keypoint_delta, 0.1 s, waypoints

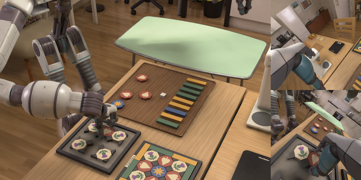R -137 1099 1209, 0 100 0, 49 1 87, 42, tips 21 15 153, 21 101 155, 9 54 92. L 370 636 1437, 0 100 0, -65 0 76, 119, tips 22 14 152, 30 -130 154, 6 -130 154. Camera 1135, -1 59 80, 100 1 0

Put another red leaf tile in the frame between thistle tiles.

R510480510498500496502500504t500500500i500500500m500500501 L500499500
